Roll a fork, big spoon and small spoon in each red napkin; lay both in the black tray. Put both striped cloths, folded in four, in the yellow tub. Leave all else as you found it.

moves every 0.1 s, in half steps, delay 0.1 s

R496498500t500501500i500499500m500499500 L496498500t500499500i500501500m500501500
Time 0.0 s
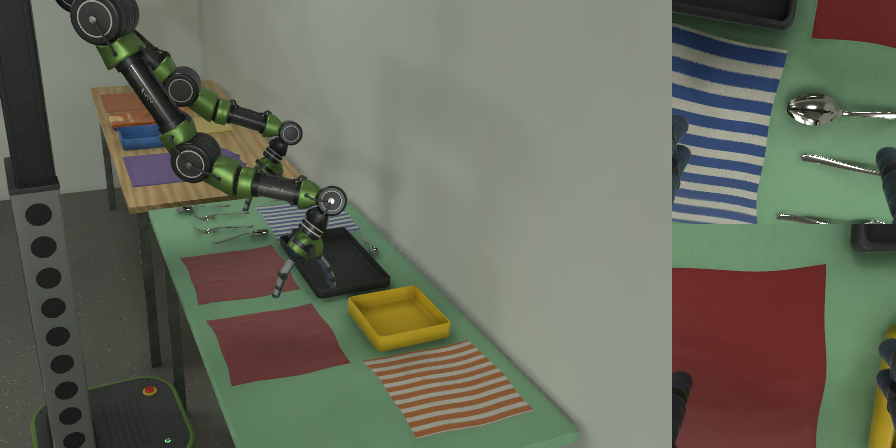C525 R487727642500600500590500543126t500425646i512574647m488574647e419650660 L454727769500600500410500457126t500575645i512426647m488426647e391636771

R496498502500494500500t500503501i500498501m500498501 L496498500500506500500t500497501i500502501m500502501
R496498502500488500500t500506503i500495502m500495502 L496498500500514500500t500493503i500506502m500506502
R496498502500480500500t500502501i500498501m500498501 L496498500500522500500t500498501i500502501m500502501
R494496504500476500500t500507502i500494501m500494501 L496498500500526500500t500491503i500507502m500507502
R494496504500472500500t500499499i500501499m500501499 L494498500500528500500t500500498i500501499m500501499
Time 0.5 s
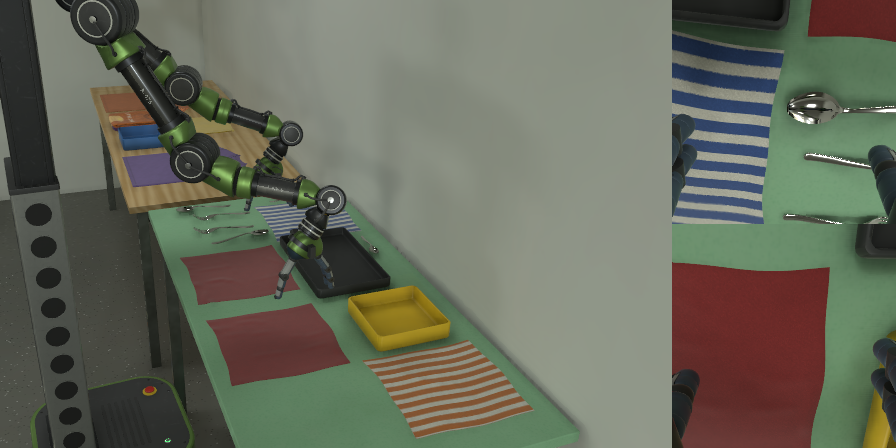C525 R487728642500600500587500549123t500430647i512570648m488570648e419650660 L454727769500600500407500464123t500570647i512430648m488430648e392635770

R492496504500472500500t500509502i500494502m500494502 L494498500500530500500t500500498i500501499m500501499
R492496504500470500500t500498497i500500498m500500498 L494496500500532500500t500502497i500500498m500500498
R490496504500468498500t500503501i500497501m500497501 L494498500500534500500t500498499i500502499m500502499
R490496504500466498500t500512502i500490501m500490501 L494498498500534500500t500496499i500503499m500503499
R492496504500464498500t500500499i500502499m500502499 L492498498500536498500t500495500i500504500m500504500
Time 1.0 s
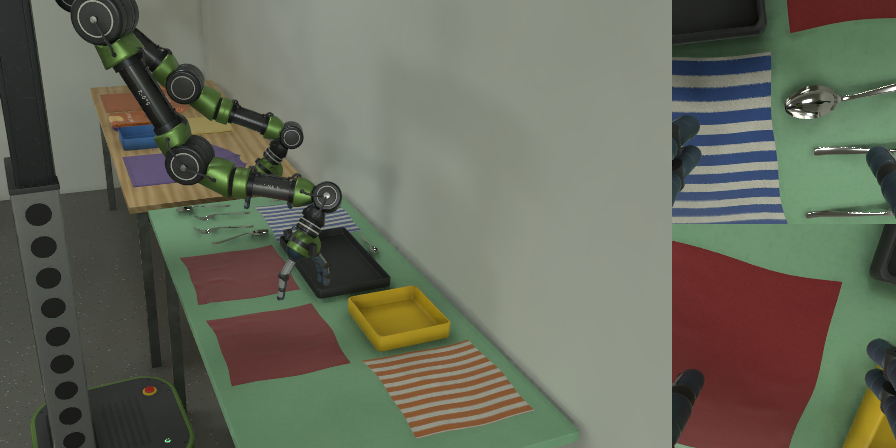C525 R486727642500600500576500565114t500434648i512566648m488566648e415652662 L454727769500600500401500485116t500567646i512434647m488434647e393634769

R490496506498464500500t500505500i500496500m500496500 L492498498500536498500t500495500i500504500m500504500
R490496506498462500500t500493497i500503498m500503498 L490500498500538500500i500502500m500502500
R486494508498460500500t500498497i500500498m500500498 L492500498500538500500t500488502i500509502m500509502
R486494506500456500500t500498498i500500498m500500498 L490502498500540500500t500496500i500504500m500504500
R486494508500454500500t500502499i500498499m500498499 L490502498500540500500t500497499i500503499m500503499
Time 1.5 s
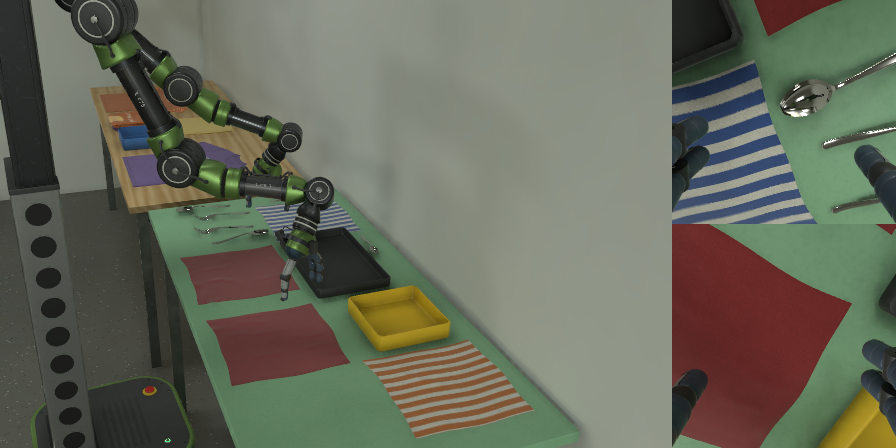C525 R485727643500600500557500582109t500436646i512563647m488563647e410655663 L453728769500600500401500510099t500557646i512441648m488441648e392635767

R486494508500452500500t500502500i500499500m500499500 L488502496500542500500t500498499i500502499m500502499
R484494510500450500500t500513502i500491502m500491502 L490502496500542500500t500496500i500503500m500503500
R484492510500450498500t500503500i500496500m500496500 L490502496500542500500t500495500i500505500m500505500
R482492510500448498500t500503499i500497499m500497499 L488504496502540500500t500495500
R482492510500448498500t500501499i500498499m500498499 L488504496502538500500t500495500i500505500m500505500
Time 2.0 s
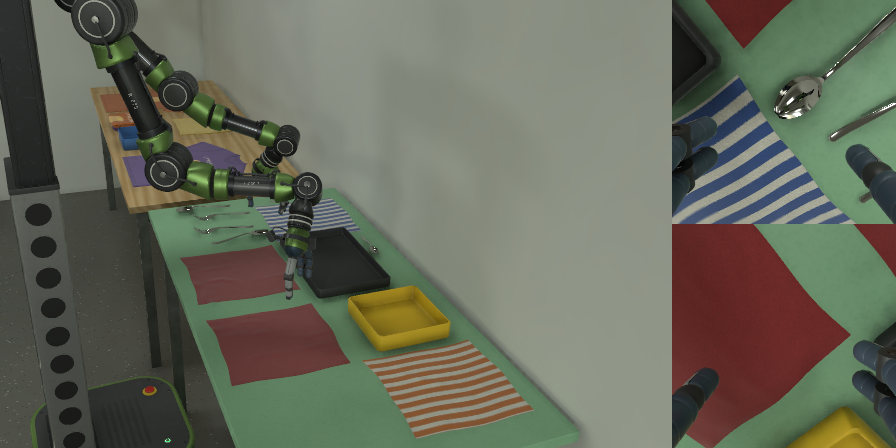C525 R482726645500600500526500596096t500443646i512556647m488556647e402658665 L452729768500600499407500538089t500552646i512446647m488446647e389638764

R480492510500446500500t500503500i500496500m500496500 L486504494500536498500t500495500i500505500m500505500
R480492510500448500500t500504500i500495500m500495500 L484506494500536500500t500495500i500505500m500505500
R480490512500448500500t500504500i500495500m500495500 L482506492500536500500t500495500i500510500m500510500
R478488512500448498500t500504500i500495500m500495500 L480508492500534500500t500495500i500506500m500506500
R476486512500448498500t500504500i500495500m500495500 L478508490500532498500t500495500i500505500m500505500
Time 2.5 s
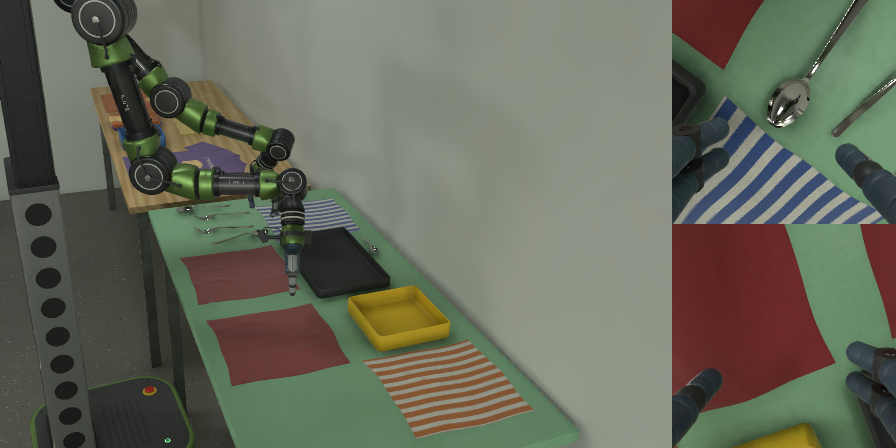C525 R479725647500600500491500600086t500448646i512551647m488551647e392661666 L450730766500600500420500560072t500545646i512456647m488456647e384642762

R476486512498448498500t500504500i500495500m500495500 L474510490500532498500t500495500i500505500m500505500
R476484514498450500500t500504500i500495500m500495500 L474510488500530498500t500495500i500505500m500505500
R476484514500452500500t500504500i500496500m500496500 L472510488500528500500t500495500i500505500m500505500
R476484514500454500500t500504500i500496500m500496500 L472512488500526500500t500495500i500505500m500505500
R476484514500456500500t500502500i500498500m500498500 L472510488500524500500t500495500i500505500m500505500
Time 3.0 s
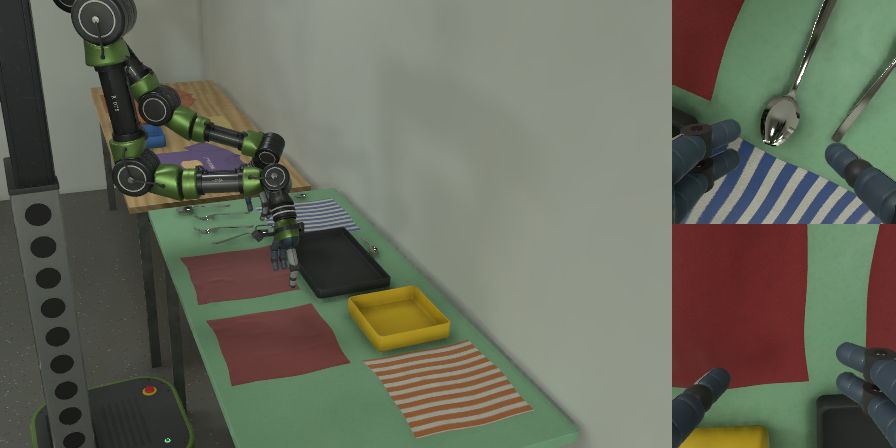C525 R475722649500600500457500590073t500454646i512544647m488544647e382663666 L445732764500600500434500575058t500537646i512462647m488462647e376648760

R476484514500458500500t500512499i500491500m500491500 L472512486500522500500t500495500i500505500m500505500
R476484512500460500500t500504500i500496500m500496500 L472510488500520500500t500499500i500502500m500502500
R476484512500462498500t500503500i500497500m500497500 L472512488500518500500t500489498i500508499m500508499
R478484512500464498500t500501500i500499500m500499500 L472510488500518500500t500496500i500504500m500504500
R478484512500468498500t500503500i500498500m500498500 L474510488500516500500t500497500i500505500m500505500
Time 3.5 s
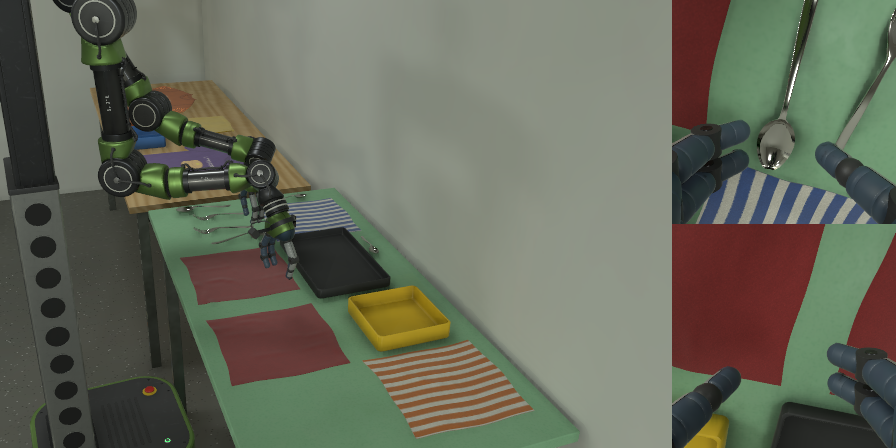C525 R471719652500600500434500575061t500461646i512538647m488538647e373663666 L440735762500600500445500584041t500528645i512470646m488470646e369652759

R478486512500468500500t500507499i500495499m500495499 L474510488500514500500t500496499i500504499m500504499
R480486510500470500500t500503500i500498500m500498500 L476510490500512498500t500499500i500503500m500503500
R480488510500472500500 L476510490500512498500t500495499i500504499m500504499
R482488510500472500500i500499500m500499500 L476510490500512500500t500500501i500502501m500502501
R482488510502474500500i500499500m500499500 L478508490500510500500t500495499i500503499m500503499
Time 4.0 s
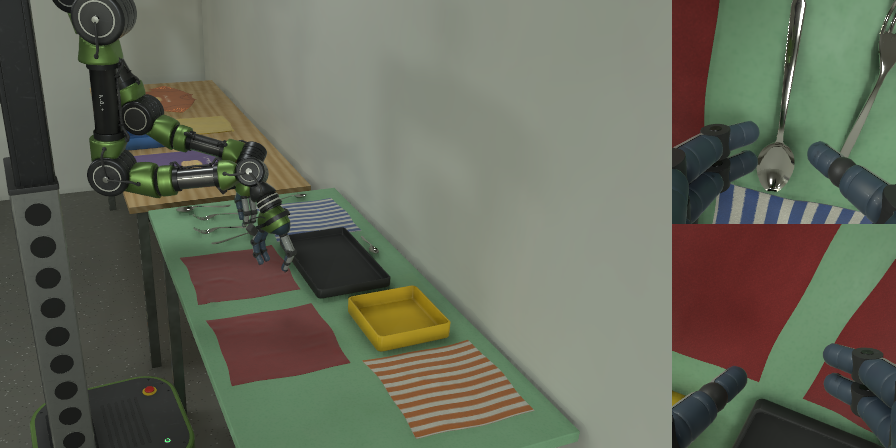C525 R467717654500600499419500559053t500465645i512536647m488536647e367663666 L436737759500600500454500589032t500524645i512475646m488475646e363655759

R484490508500478500500 L480506492500508500500t500501500i500499500m500499500
Lt500502500i500500501m500500501
Lt500503501i500499501m500499501
hold
hold
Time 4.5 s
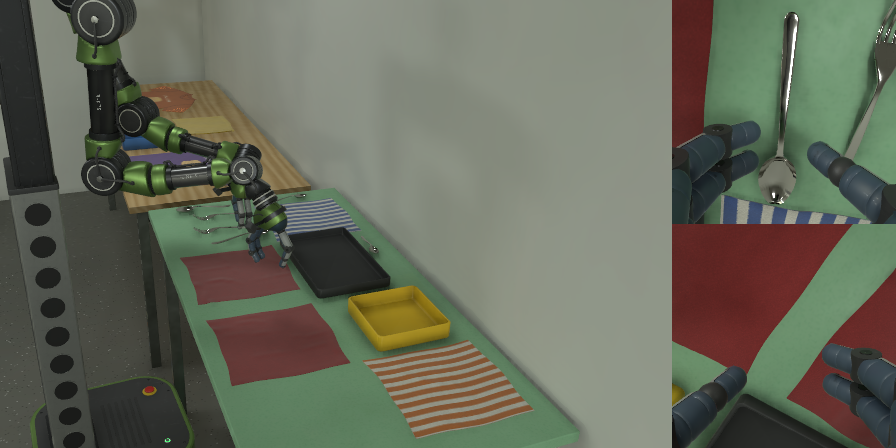C525 R465715655500600499413500550053t500465645i512535646m488535646e363663666 L433738758500600500458500591033t500526645i512475647m488475647e360656759

hold
hold
R496496500
R494496502 L494498502
hold
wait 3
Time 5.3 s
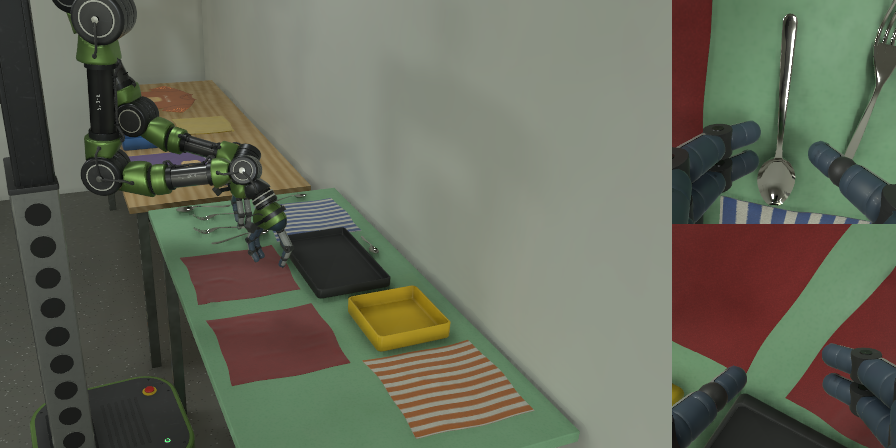C525 R465715655500600500413500550053t500465645i512535646m488535646e363663666 L433738758500600500458500591034t500526645i512475647m488475647e359656759

hold
L496500504 B500499500
L492500506 B501497499
L490500510 B501495499
L488498512500498500500 B502494498
L486498516 B502493498
L484498520 B502492497
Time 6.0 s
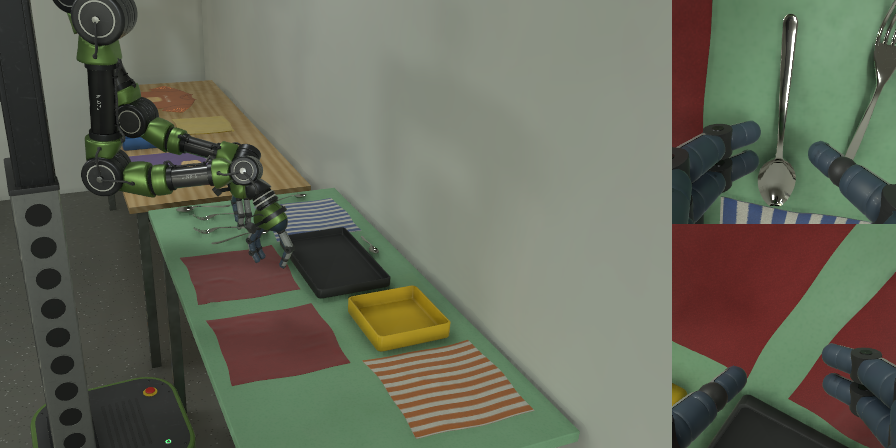C525 R466715654500600499413500550053t500465645i512535646m488535646e364663665 L433738758500600500458500591034t500526645i512475647m488475647e359657758

L480500524 B502491497
L476498526500498500500 B503490497
L474498530 B503488497
L474498532 B503487496
L471500534500498500500 B503486496
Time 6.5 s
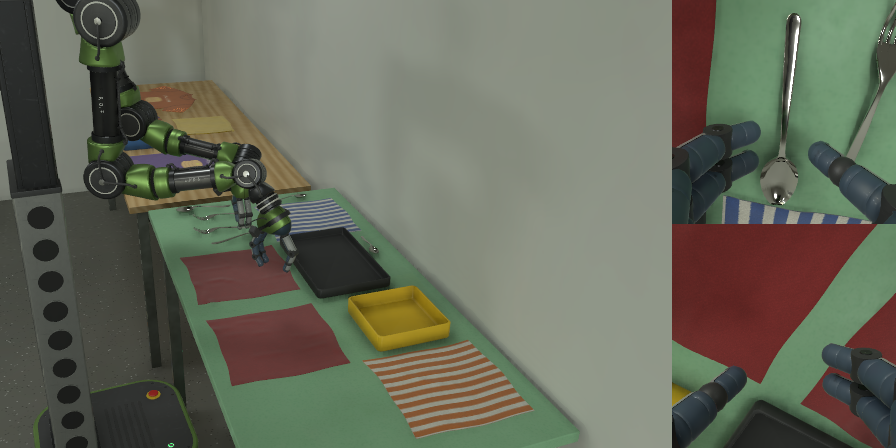C525 R468715648500600500414500551053t500465645i512535646m488535646e367663661 L433738758500600500457500591034t500526645i512475647m488475647e359659756

L471500535 B504486496
L467500539500498500500 B504485496
L467500541 B504484495
L465498543502498500500 B504483495
L463498543502496500500 B504483495
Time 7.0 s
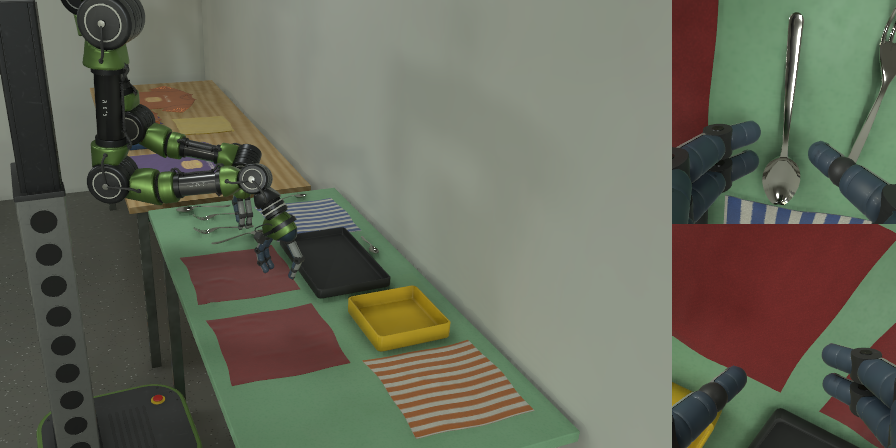C525 R472715640500600500415500552053t500465645i512535646m488535646e371663654 L434738757500600499458500591034t500526645i512475647m488475647e358661752

L463498543 B504483495
L464500545500496500500 B504483495
L462500546 B504483495
L464500546 B504483495
L464500544500498500500 B504483495
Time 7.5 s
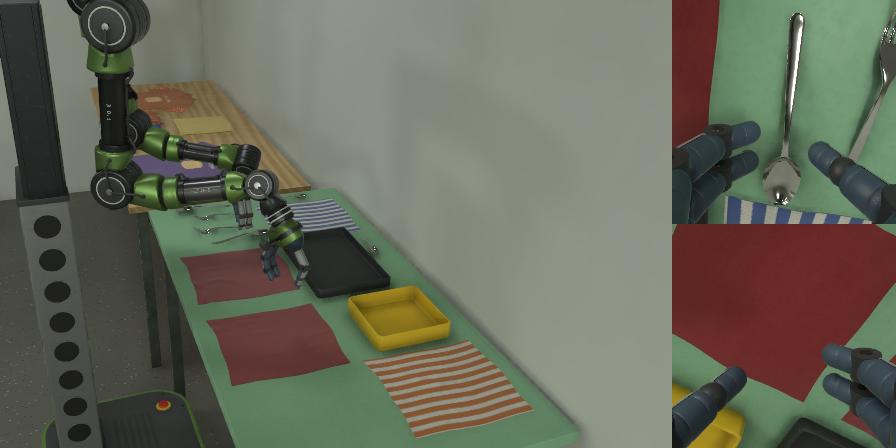C525 R477715630500600500416500554053t500465645i512535646m488535646e376663646 L434738757500600500457500590034t500526645i512475647m488475647e357662747

L464498544 B504483495
L464498542500496500500 B504484495
L466498540 B504484495
L466500540 B504485496
L468500538502498500500 B504486496
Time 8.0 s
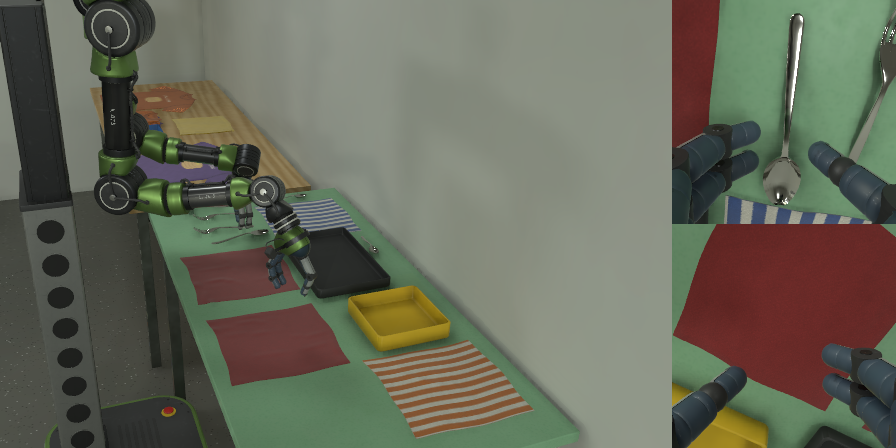C525 R481715621500600500417500555053t500465645i512535646m488535646e380663639 L434738757500600499458500591034t500526645i512475647m488475647e357663741

L470500536 B503487496
L472500534 B503487496
L474500530500498500500 B503488497
L476498528 B503490497
L478498524500498500500 B502491497
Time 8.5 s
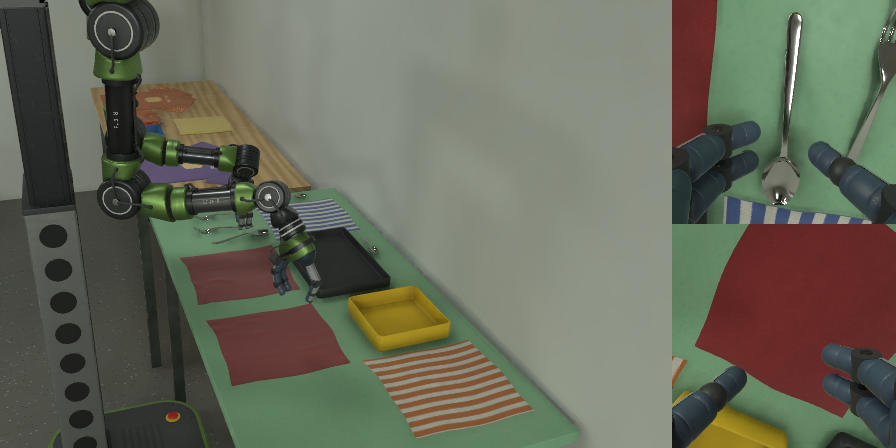C525 R484715613500600500417500556053t500465645i512535646m488535646e384663632 L434738757500600500458500591034t500526645i512475647m488475647e357663735

L480500522 B502492498
L484500519 B501494498
L487500515 B501495499
L489498513 B501496499
hold
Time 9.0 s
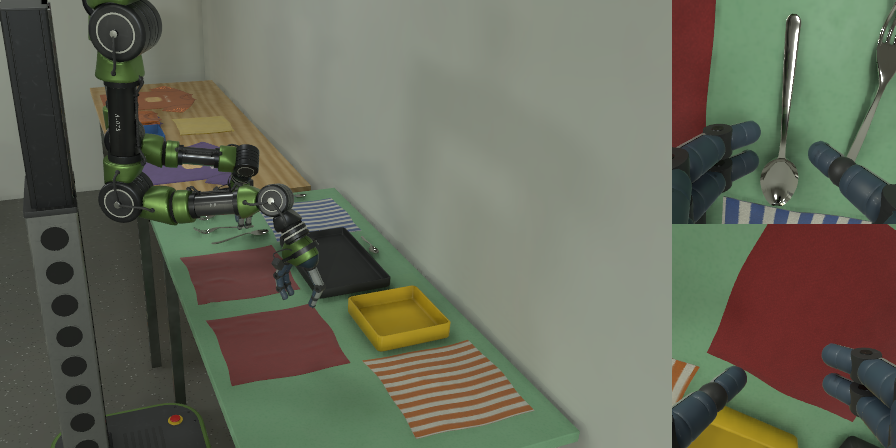C525 R486715609500600500418500557053t500465645i512535646m488535646e385663629 L433738758500600500458500591034t500526645i512475647m488475647e357663732

L494498505500498500500
L496500502
hold
hold
hold
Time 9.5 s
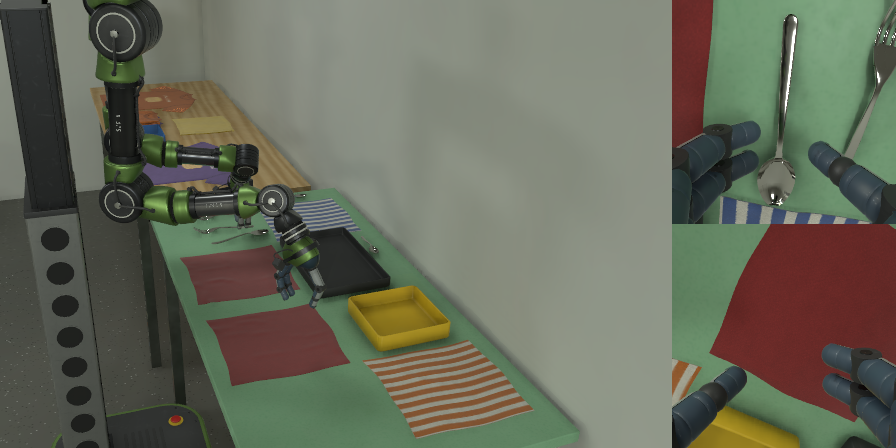C525 R486715609500600500418500557053t500465645i512535646m488535646e386663628 L433738758500600500457500590034t500526645i512475647m488475647e357663731

L498502500i500501500m500501500
L502518500t500498500i500502500m500502500
L504536500t500492498i500507498m500507498
L506550499t500497500i500501500m500501500
L506554499t500490497i500508498m500508498
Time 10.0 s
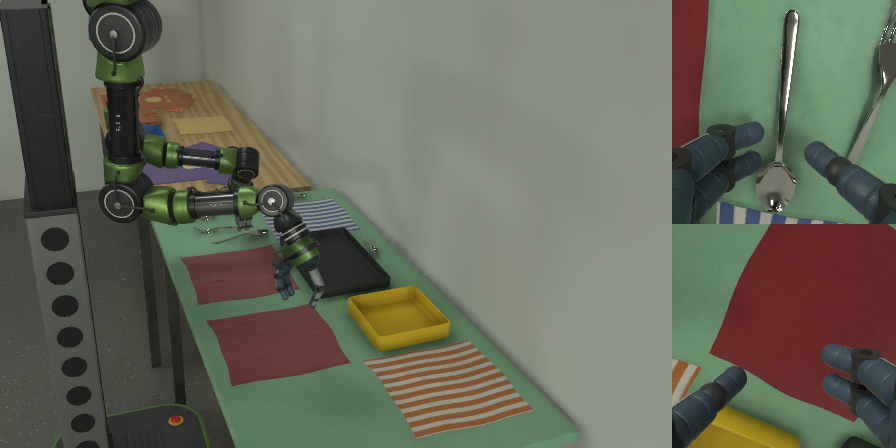C525 R486715609500600500418500557053t500465645i512535646m488535646e386663628 L433741758500600500457500590025t500522644i512479646m488479646e358663731

L504540500t500500501i500501501m500501501
Lt500494499i500505499m500505499
Lt500504502i500498501m500498501
Lt500503501
hold
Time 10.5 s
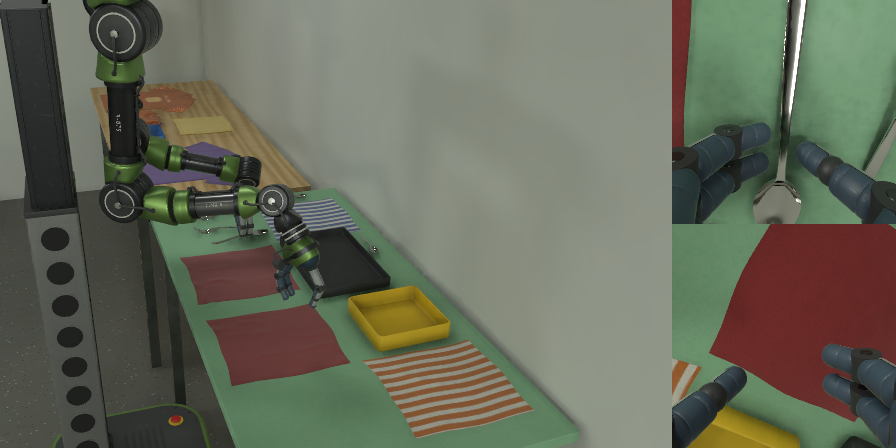C525 R486715609500600500418500557053t500465645i512535646m488535646e386663628 L434747758500600500457500590019t500518645i512482646m488482646e361663732

L498500500
L500502500
L500504500
L500506500
L498508500
L498508500
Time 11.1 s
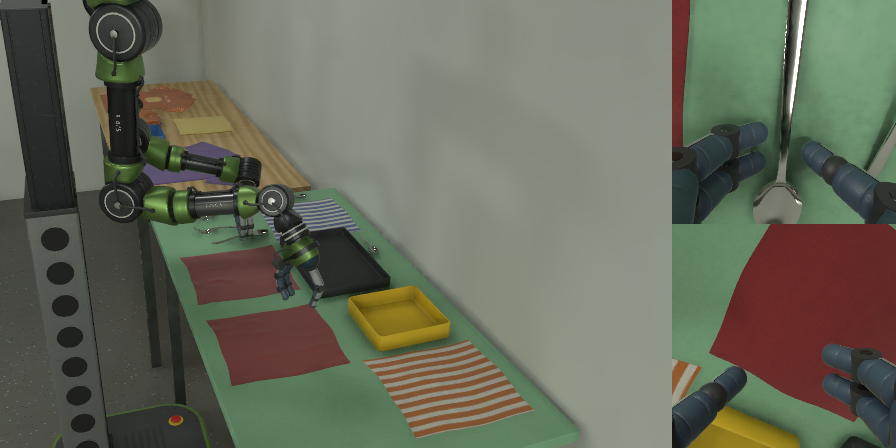C525 R486715609500600500418500557053t500465645i512535646m488535646e386663628 L434748758500600500457500590023t500521645i512480646m488480646e361663732

L498508500500502498500
L498508500
L498508500
L498500500500500500500
hold
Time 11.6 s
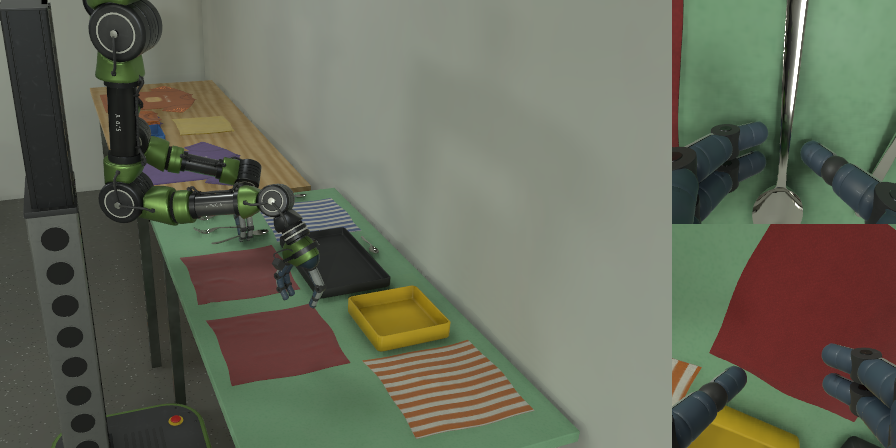C525 R486715609500600500418500557053t500465645i512535646m488535646e386663628 L434749758500600500458500591023t500521645i512480646m488480646e361663732

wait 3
Lt500501501
hold
L498498500
Lt500500501i500501500m500501500
Lt500495500i500505500m500505500
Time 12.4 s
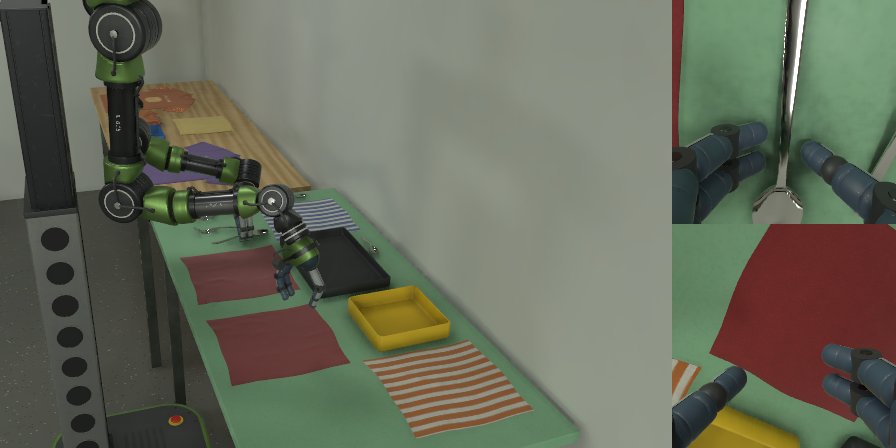C525 R486715609500600500418500557053t500465645i512535646m488535646e386663628 L434749758500600500458500591023t500521646i512480647m488480647e361663732

Lt500494500
Lt500493499i500505500m500505500
L498498498t500494500i500505500m500505500
Lt500494500i500505500m500505500
Lt500495500i500505500m500505500
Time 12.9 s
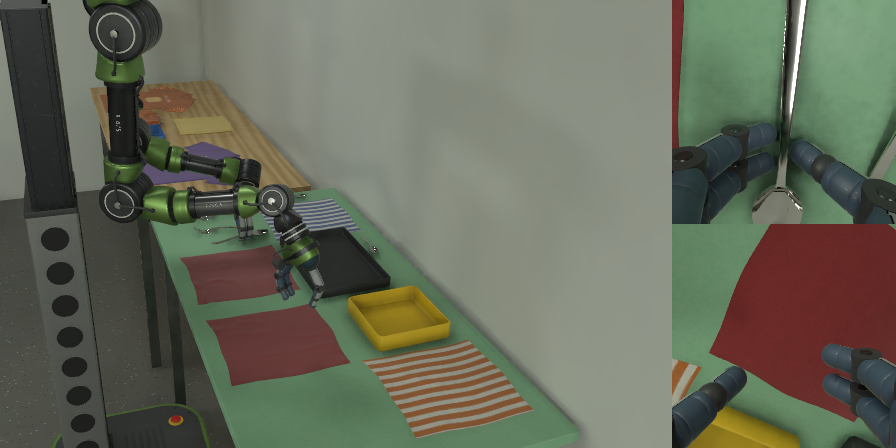C525 R486715609500600500418500557053t500465645i512535646m488535646e386663628 L434749758500600500458500591008t500512646i512487647m488487647e361663732

Lt500494500i500505500m500505500
Lt500499500i500501500m500505500
Lt500497499i500502499m500502499
Lt500493496i500505497m500504497
Lt500489494i500509496m500507496
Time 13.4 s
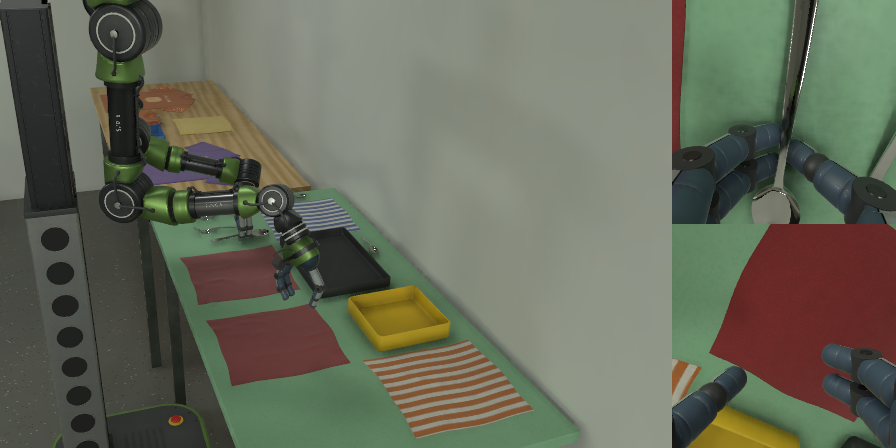C525 R486715609500600500418500557053t500465645i512535646m488535646e386663628 L434749758500600500458500591000t500508646i512491646m488492646e361663732

Lt500490495m500507497
Li500506498
hold
Lt500493497i500506498m500506498
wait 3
Lt500495497i500504498m500504498
Lt500505500i500496500m500496500
Lt500515502i500488501m500488501
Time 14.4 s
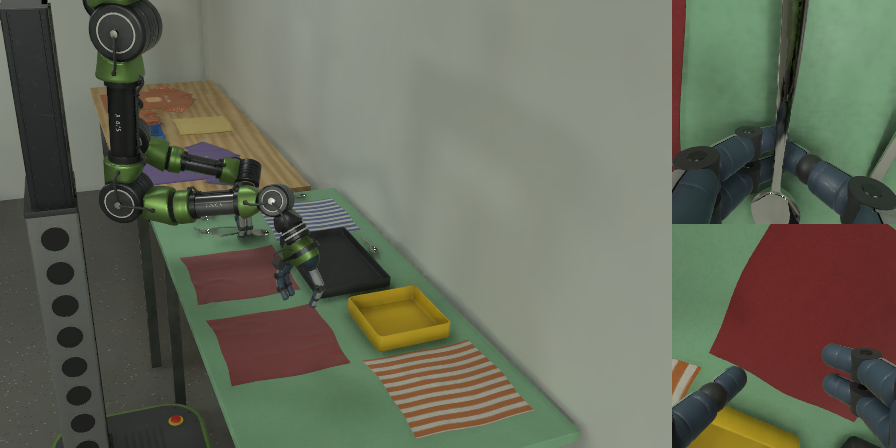C525 R486715609500600500418500557053t500465645i512535646m488535646e386663628 L434749758500600500458500591000t500502643i512495645m488495645e361663732

Lt500517503i500486502m500486502
hold
hold
Lt500502500i500498500
hold
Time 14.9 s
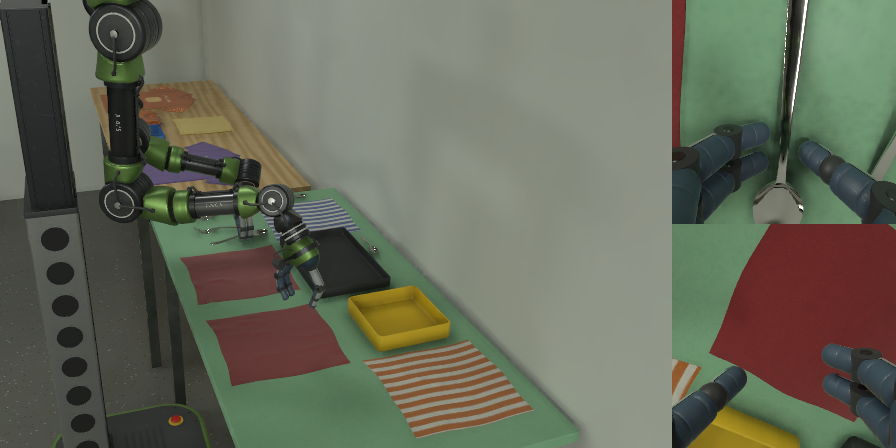C525 R486715609500600500418500557053t500465645i512535646m488535646e386663628 L434749758500600500458500591022t500520646i512481647m488481647e361663732

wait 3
L492498497
L485498493
L479496490
L477496490
L481496494
hold
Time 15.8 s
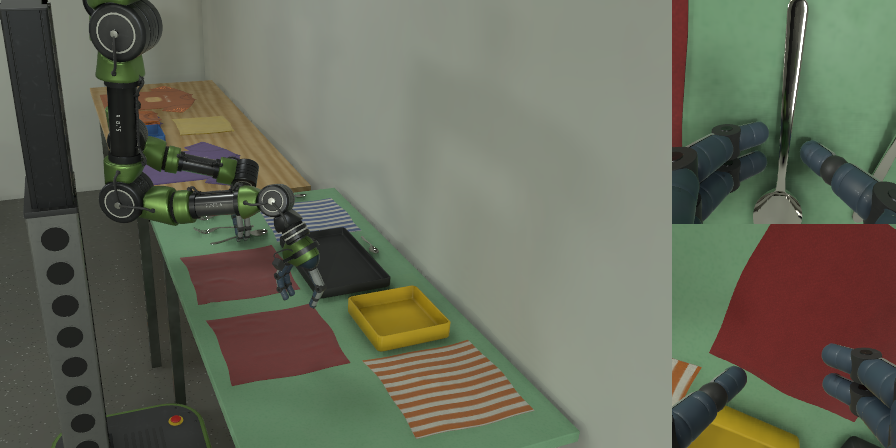C525 R486715609500600500418500557053t500465645i512535646m488535646e386663628 L432749757500600500458500591022t500520646i512481647m488481647e359663731

hold
hold
hold
Lt500495500i500505500m500505500
hold
Lt500495500i500505500m500506500
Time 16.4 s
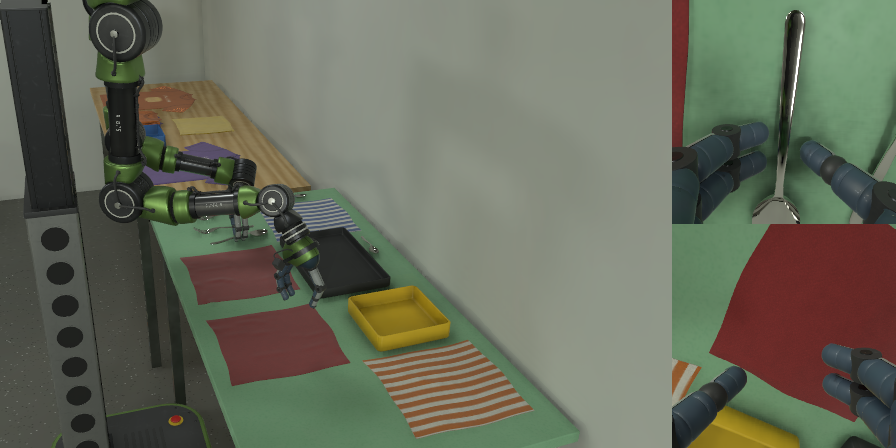C525 R486715609500600500418500557053t500465645i512535646m488535646e386663628 L431748757500600500458500591020t500519646i512482647m488482647e357663731

Lt500495500i500505500m500506500
Lt500495500i500505500m500506500
Lt500495500i500505500m500506500
Lt500495500i500505500m500506500
Lt500498499i500501499m500502499
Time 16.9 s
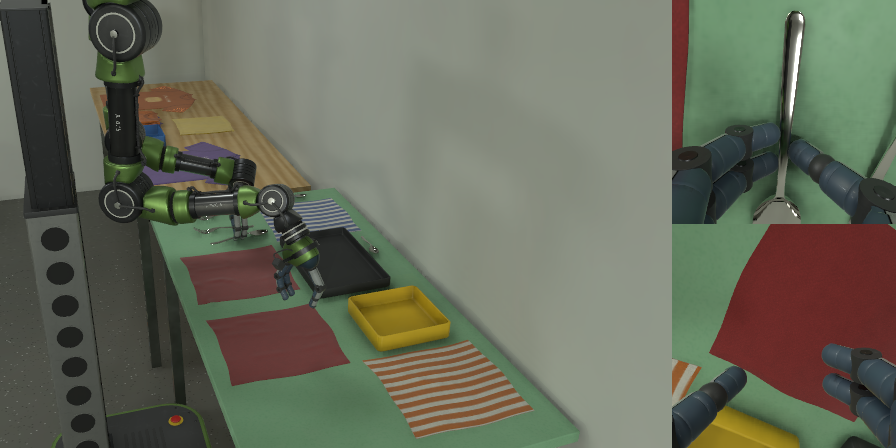C525 R486715609500600500418500557053t500465645i512535646m488535646e386663628 L431748757500600500458500591005t500512646i512489647m488490647e357663731

Lt500494497i500504498m500505497
Lt500490495i500507497m500508496
Lt500489495i500508497m500509496
hold
Li500508497
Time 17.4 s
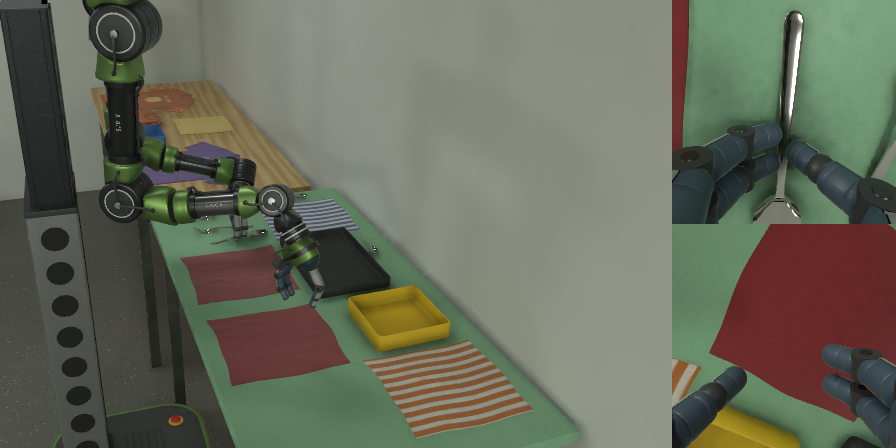C525 R486715609500600500418500557053t500465645i512535646m488535646e386663628 L431748757500600500458500591002t500510645i512490646m488491647e357663731

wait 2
L498486498
L498474498502502500500
L500462496502504500500
L500460496502508500500
L500464496500508500500
L500472496500510500500t500496498i500504498m500505498
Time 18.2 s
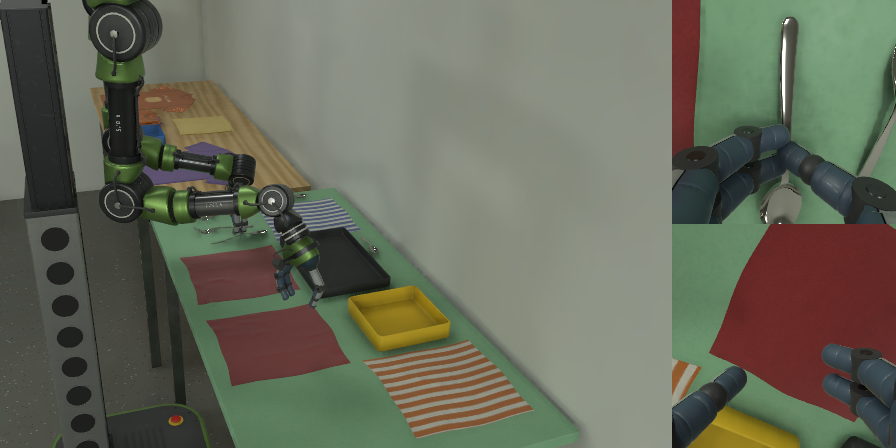C525 R486715609500600500418500557053t500465645i512535646m488535646e386663628 L431744756500600501459499591000t500504642i512495645m488496645e356663731

L500482496
hold
Li500503499
L498498500
Lt500501501i500499501m500500501
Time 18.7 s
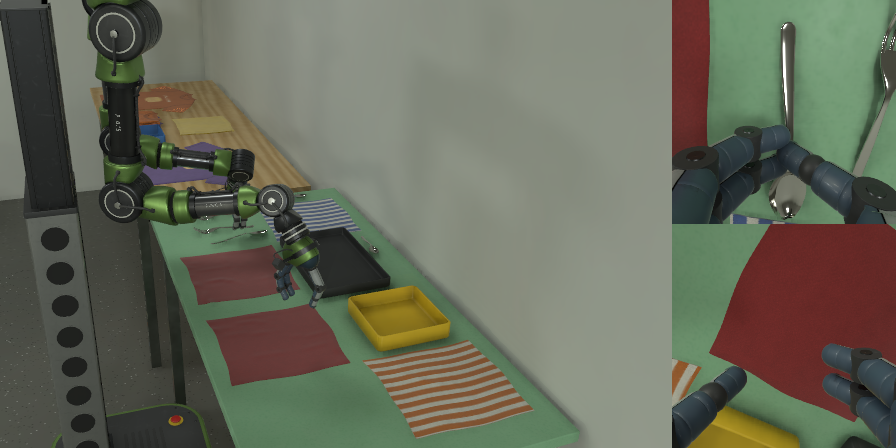C525 R486715609500600500418500557053t500465645i512535646m488535646e386663628 L431740755500600501463499593000t500504643i512495645m488496645e354663731

L500500502t500502502i500498501m500499501
L504500504t500504502i500497501m500497501
L511500507500498500500t500509502i500493501m500492501
L515500509t500505501i500497501m500496500
L517502511500496500500t500510501i500491501m500490501
L519502510t500502500i500498500m500497500
L519502512500496500500t500509500i500491500m500490500
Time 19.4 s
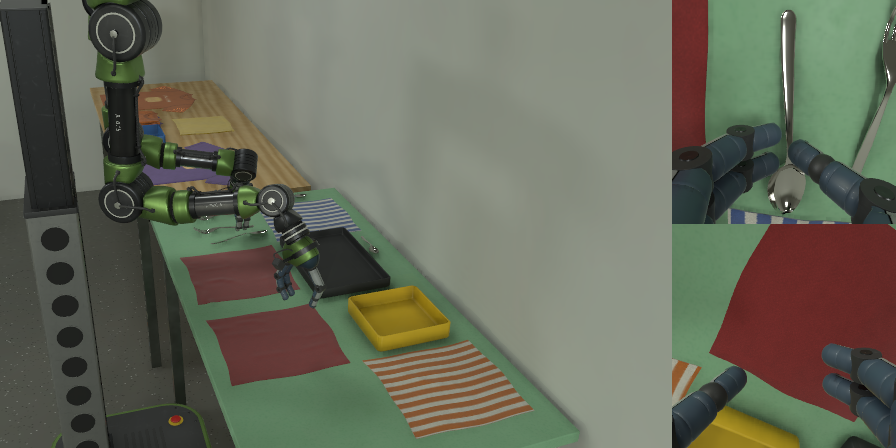C525 R486715609500600500418500557053t500465645i512535646m488535646e386663628 L433740757500600501462499593007t500513645i512489646m488489646e357663731

L523502512t500503500i500498500m500498500
L523502514500496498500t500509500i500491500m500491500
L525502514t500503500i500497500m500498500
L523502514500496500500t500509500i500490500m500491500
L523500514500496500500t500503500i500497500m500498500
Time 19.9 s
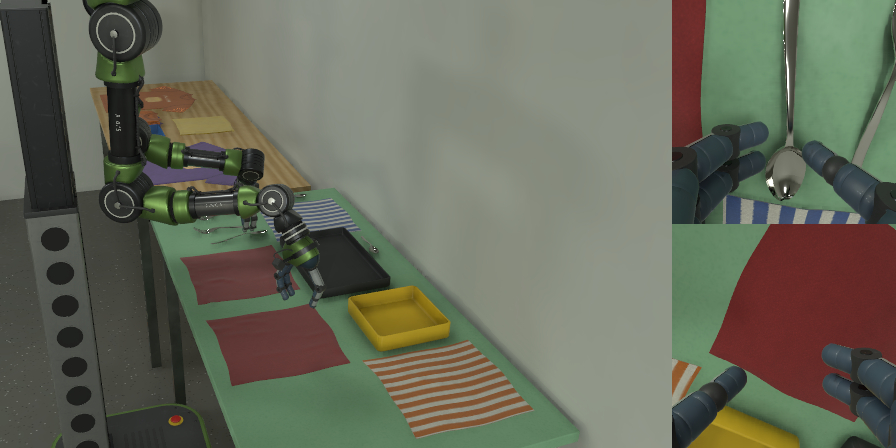C525 R486715609500600500418500557053t500465645i512535646m488535646e386663628 L438741759500600500460500592025t500522645i512480646m488480647e362663732

L519502512t500508500i500491500m500491500
L519500510t500502500i500498500m500498500
L515502509500498500500t500508500i500491500m500490500
L513500509t500508500i500492500m500491500
L511500507
